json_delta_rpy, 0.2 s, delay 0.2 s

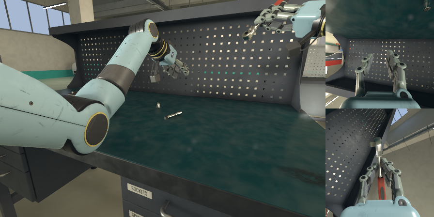R 770 12 320, 53 83 19, -70 29 65, 7. L 797 265 162, 83 -21 -51, 23 97 -3, 37. Head 26 16. Camera 167 41 202, 87 42 -27, 44 -90 0

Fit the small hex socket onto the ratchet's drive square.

{"right": {"grip": 0.00}, "left": {"position": {"x": 1.4, "y": 23.1, "z": -20.2}, "rotation": {"roll": 0.7, "pitch": 5.6, "yaw": 5.5}}}
